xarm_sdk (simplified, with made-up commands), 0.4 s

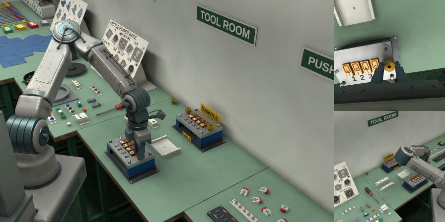R 232 -314 94, 0 1 -100, -78 -63 0, 26. Base. Camera -789 -605 943, 83 15 -53, 18 -98 0
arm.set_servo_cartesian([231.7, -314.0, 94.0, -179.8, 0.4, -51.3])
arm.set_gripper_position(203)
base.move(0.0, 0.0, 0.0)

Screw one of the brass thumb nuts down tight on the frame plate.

arm.set_servo_cartesian([231.7, -314.1, 93.9, -180.0, 0.1, -54.0])
arm.set_gripper_position(0)
base.move(0.1, 0.0, 0.0)
